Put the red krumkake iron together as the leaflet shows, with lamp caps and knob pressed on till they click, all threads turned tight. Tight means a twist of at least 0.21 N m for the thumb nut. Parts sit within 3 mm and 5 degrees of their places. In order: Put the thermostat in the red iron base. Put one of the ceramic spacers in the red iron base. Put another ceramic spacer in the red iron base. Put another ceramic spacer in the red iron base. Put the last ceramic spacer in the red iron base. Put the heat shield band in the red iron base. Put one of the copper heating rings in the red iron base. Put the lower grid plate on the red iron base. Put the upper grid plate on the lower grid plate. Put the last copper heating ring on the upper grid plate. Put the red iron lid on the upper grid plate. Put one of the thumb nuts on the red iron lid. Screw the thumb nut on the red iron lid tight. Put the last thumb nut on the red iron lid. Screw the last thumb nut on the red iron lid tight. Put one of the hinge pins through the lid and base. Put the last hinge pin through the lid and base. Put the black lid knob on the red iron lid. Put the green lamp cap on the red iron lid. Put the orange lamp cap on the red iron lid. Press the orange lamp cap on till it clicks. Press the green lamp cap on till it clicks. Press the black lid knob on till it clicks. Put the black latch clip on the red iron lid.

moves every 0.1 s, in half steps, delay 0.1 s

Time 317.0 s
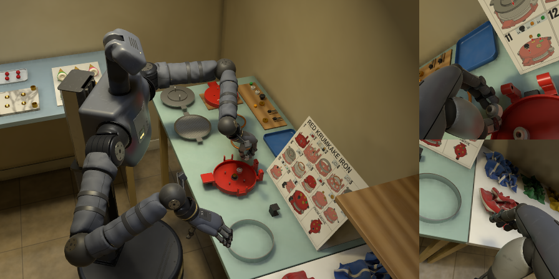C541 R506769448500600500600500498096t515488623i521606624m504606625r487607622l472604602e416762429 L546801568500600500418500443015t515469624i524440625m506439625r490458556l478458551e523737629

L492516417e504484410
L496536441e501508436
L498544470e500526461
L500540492e500524484
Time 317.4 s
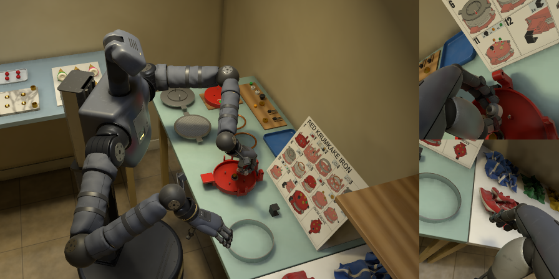C541 R506769447500600500600500498096t515488623i521606624m504606625r487607622l472604602e416762428 L545805552500600500418500443015t515469624i524440625m506439625r490458556l478458551e524736615

L499524502
hold
hold
hold
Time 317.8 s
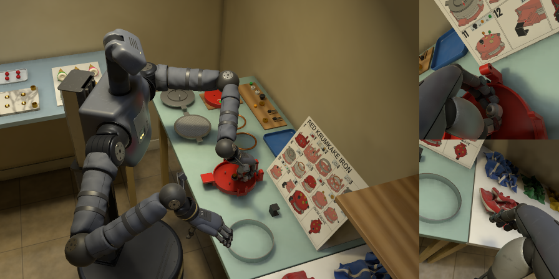C541 R506769448500600500600500498096t515488623i521606624m504606625r487607622l472604602e416762429 L545810551500600500418500443015t515469624i524440625m506439625r490458556l478458551e524739614

L500500500
L499504502
L498508501
L498510501
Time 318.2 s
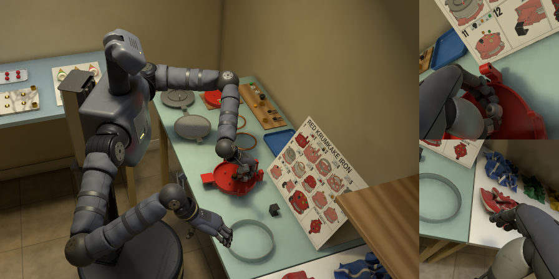C541 R506769448500600500600500498096t515488623i521606624m504606625r487607622l472604602e416762429 L544811551500600500418500443015t515469624i524440625m506439625r490458556l478458551e524739614

L499510502
L500510500
L500510500
L500510500
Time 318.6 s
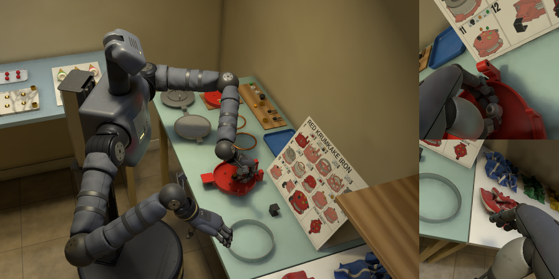C541 R506769448500600500600500498096t515488623i521606624m504606625r487607622l472604602e416762429 L544813552500600500418500443015t515469624i524440625m506439625r490458556l478458551e524741614

L500510500
L500508500
hold
hold
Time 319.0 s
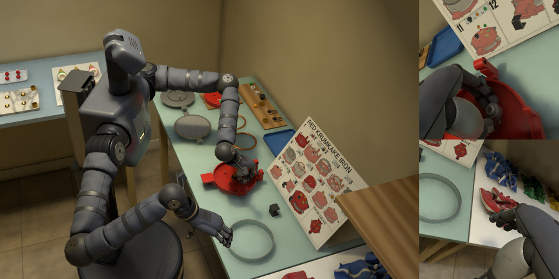C541 R506769448500600500600500498096t515488623i521606624m504606625r487607622l472604602e416762429 L544815552500600500418500443015t515469624i524440625m506439625r490458556l478458551e524741613

Lt501485495i499507497m500507497
Lt500496499i500502499m500502499
Lt500501500i500499500m500499500
Lt500502500i500498500m500498500
Lt500503500i500496500m500496500
Lt500503500i500496500m500496500
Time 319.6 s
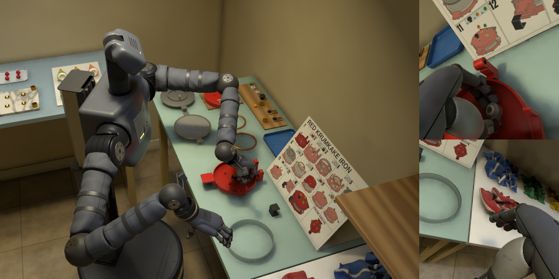C541 R506769448500600500600500498096t515488623i521606624m504606625r487607622l472604602e416762429 L544815552500600500418500443019t514472624i524438625m506438625r490458556l478458551e524741613

hold
Lt500501500i500497500m500498500r500502503l500501503
L499494502t501500500r500502506
L499476502r500500505l501502506
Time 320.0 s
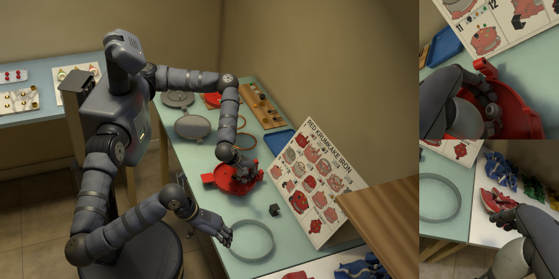C541 R506769448500600500600500498096t515488623i521606624m504606625r487607622l472604602e416762429 L544815551500600500418500443025t514474624i524434625m506434625r490458557l478459552e524742613

L499454504t501504500i500495500m501495500r500500503
L502434517r500500502l500500503e500460523
L506428537500498500500t500503500r500500502l500500502e498454543
L510454567500496500500m500499500r500500502l500500502e496466567
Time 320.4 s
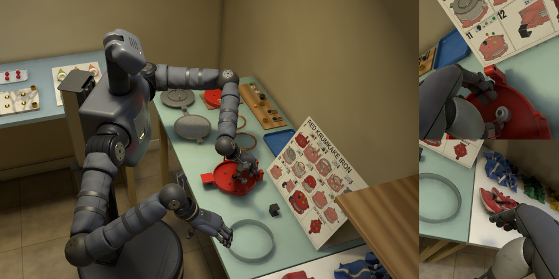C541 R506769447500600500600500498096t515488623i521606624m504606625r487607622l472604602e416762429 L544806553500600500418500443032t515477624i524430625m506430625r490459562l479461557e524737616

L516482594500496500500r500500502e492484589
L519496605500496500500r500500502e487490594
L518500607500494500500e480490594
L514502606500494500500r500501501
